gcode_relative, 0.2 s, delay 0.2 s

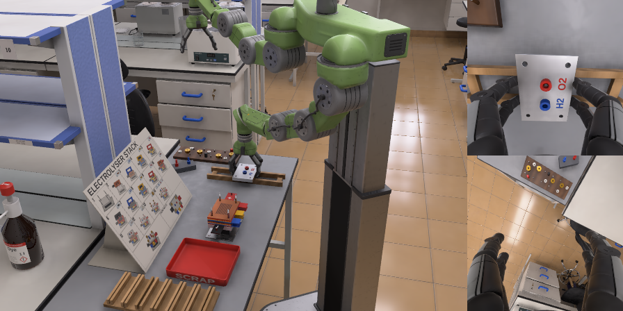R 240 -801 448, 0 0 -100, 99 -12 0, 126, tips 18 -74 147, 18 74 147, -18 73 147, -18 -74 147. L 180 -358 34, 0 0 -100, -84 54 0, 79, tips 18 48 146, 18 -47 147, -18 -47 146, -18 48 146. Base. Camera 742 1336 1076, -25 -84 -48, -95 31 -4

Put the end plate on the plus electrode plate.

T2 G91 G1 X1.3 Y1.4 Z18.3 A0.1 B-0.2 C-0.2 S63.7
